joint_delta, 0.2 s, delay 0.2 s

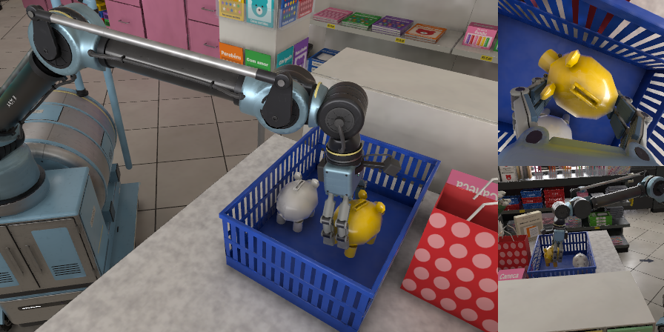R joints -61 50 97 -2 79 10, 737 840 832, 11 14 -98, 78 -63 0, 104. Camera 1239 546 1392, -78 14 -61, 17 98 1

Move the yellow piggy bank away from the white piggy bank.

R504479516473509664468
